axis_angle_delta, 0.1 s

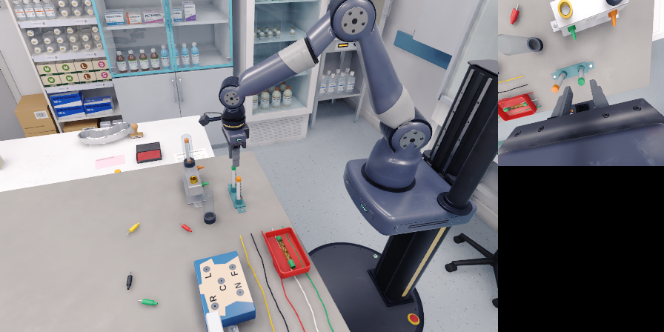R 539 -110 141, 0 0 -100, 11 -99 0, 36. Base. Camera 648 677 730, -16 -77 -61, -98 19 1

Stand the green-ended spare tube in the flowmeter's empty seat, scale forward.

position: 0.1 0.0 -1.9
